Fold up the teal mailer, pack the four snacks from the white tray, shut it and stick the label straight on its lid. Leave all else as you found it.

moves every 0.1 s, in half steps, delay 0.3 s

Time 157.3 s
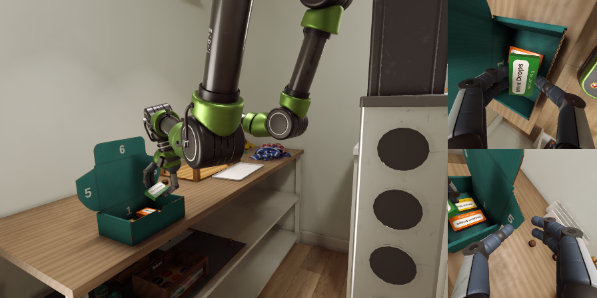C511 R447547509415552492464452580029t500476645i512523646m488523646e550518467 L438572464461587530573549452039t500528645i512472647m488472647e493517382

L470502483472578505500
L489494480466576503500
L495488481462576502500
L498490480462574502500
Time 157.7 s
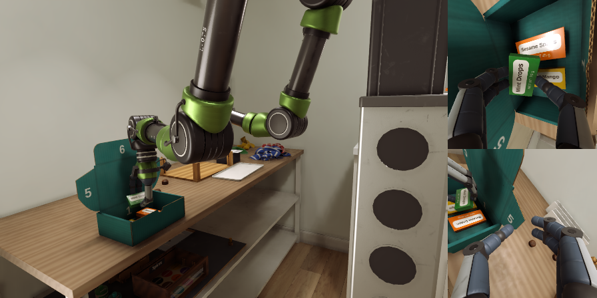C511 R447546508415552492464452580029t500476645i512523646m488523646e550518467 L429575463470589535540545420039t500528645i512472647m488472647e488515385

L497488481462574502500
L497490481463574500500
L497490481463574500500
L498490480463574500500
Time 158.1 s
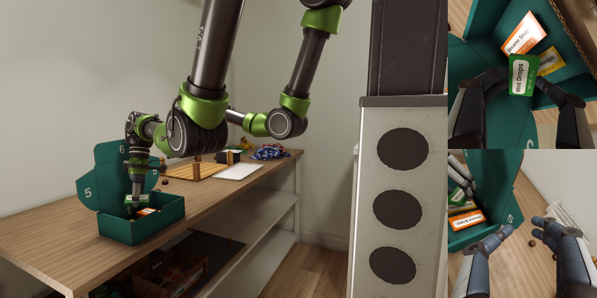C511 R447546509415552492464452580029t500476645i512523646m488523646e550518467 L428574460481594528507529405039t500528645i512472647m488472647e486513389

L498494480462572502500
L498516484470560500500
L498544488478542502500
L500574494489524500500
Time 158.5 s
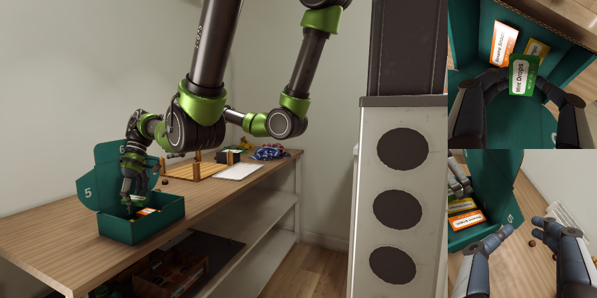C511 R447546509415552492464452580029t500476645i512523646m488523646e550518467 L427573456490599511462507408039t500528645i512472647m488472647e485512393

L502590494
L502584496
L502562496t500494499i500506498m500504499
L501534498t500498500i500502500m500501500
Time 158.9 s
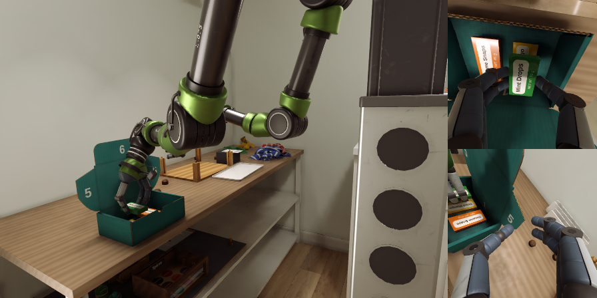C511 R447546509415552492464452580029t500476645i512523646m488523646e550518467 L427584455492600505448500414039t500528645i512472647m488472647e485510395

Lt500501500i500499500m500499500
Lt500502500i500498500m500498500
Lt500503500i500497500m500497500
Lt500503500i500497500m500497500
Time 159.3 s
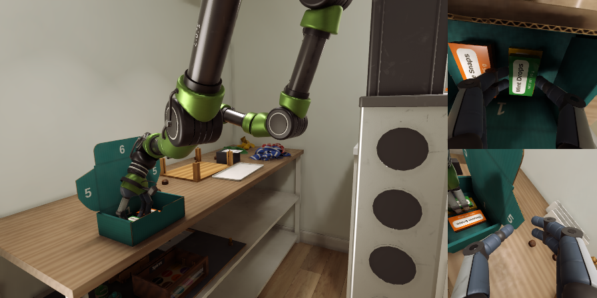C511 R447546509415552492464452580029t500476645i512523646m488523646e550518467 L427591455492600505448500414041t500529645i512471647m488471647e484509397

hold
Li500498500
Lt500501500
L501490498
L501476498
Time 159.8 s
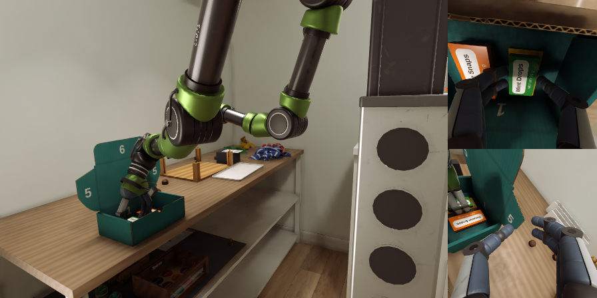C511 R447547509415552492464452580029t500476645i512523646m488523646e550518467 L427591455492599506449500414048t500533645i512468647m488468647e484509396

L501454498
L501434498
L501416498
L500406496503498499500t500496500i500504500m500504500
L486418477516482494500t500495500i500505500m500505500
